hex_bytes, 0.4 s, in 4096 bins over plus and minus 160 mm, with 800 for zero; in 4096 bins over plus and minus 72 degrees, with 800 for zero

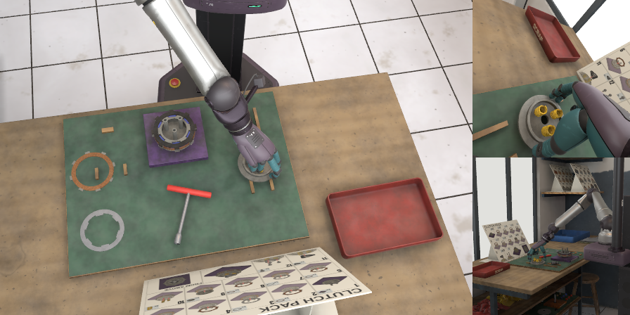R 105 1087 505, 0 100 1, 76 0 -65, 87, tips 15 -4 124, 24 98 126, 6 98 125, -10 40 66, -21 39 59. Base. Camera 1949, 4 90 42, 100 -4 0

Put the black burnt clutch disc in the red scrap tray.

8057FB419800800800183800800800800800800800800800800800800800800800800800800
